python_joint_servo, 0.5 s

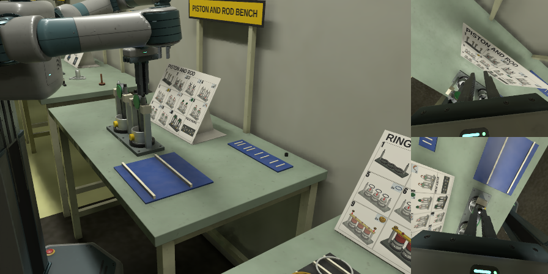R joints 96 6 -90 116 95 -88 -22, 418 80 242, 0 0 -100, -74 -67 0, 12. L joints 115 66 -102 117 104 -95 123, 499 384 326, 0 -1 -100, 96 -29 0, 26. Torso joints 803. Base. Camera 515 -1264 604, 10 92 -38, 99 -10 1
right.servo_j([1.675, 0.101, -1.576, 2.019, 1.665, -1.528, -0.387])
right.gripper.move(0.012)
left.servo_j([2.012, 1.158, -1.783, 2.038, 1.814, -1.658, 2.153])
left.gripper.move(0.026)
torso.move(0.803)
base.move(0.000, 0.000, 0.000)

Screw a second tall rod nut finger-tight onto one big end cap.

right.servo_j([1.708, 0.099, -1.615, 2.021, 1.677, -1.483, 0.882])
right.gripper.move(0.000)
left.servo_j([2.010, 1.158, -1.785, 2.039, 1.812, -1.655, 2.153])
torso.move(0.805)
